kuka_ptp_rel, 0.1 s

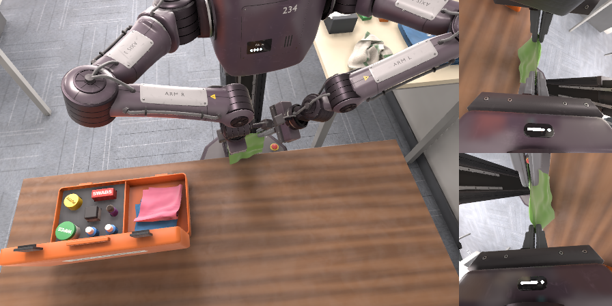R joints 100 43 -113 133 -71 16 88, 241 -131 142, -37 5 -93, 93 1 -37, 3. L joints 100 33 -125 130 -26 8 -82, 241 -38 144, -31 -58 -76, -93 0 38, 3. Torso joints 763. Base. Camera 741 -253 939, -49 11 -86, 25 97 -2

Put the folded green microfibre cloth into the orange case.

R: PTP_REL {A1 0.02, A2 0.24, A3 -0.10, A4 -0.01, A5 -0.01, A6 -0.01, A7 -0.28}
R: GRIP(0.0)
L: PTP_REL {A1 -0.05, A2 -0.24, A3 0.11, A4 -0.15, A5 -0.04, A6 0.00, A7 0.17}
L: GRIP(0.5)
SET_base({forward -0.8, left -13.3, turn_left -0.33})
